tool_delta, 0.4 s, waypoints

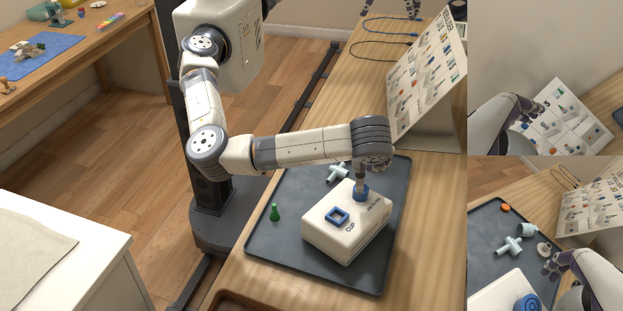R 223 656 658, 1 100 0, 39 0 92, 62, tips 15 12 125, 24 89 126, 6 88 125, -10 40 67, -22 39 60. L 347 425 1003, 0 100 0, -91 0 42, 96, tips 15 12 123, 21 -106 124, 4 -106 125, -13 -107 122, -28 -104 102. Camera 796, -7 65 76, 99 10 0

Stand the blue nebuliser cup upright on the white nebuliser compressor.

R544614521494473449508t500493500i499500500m501501500r500500500l500500500 L500501500500500500500
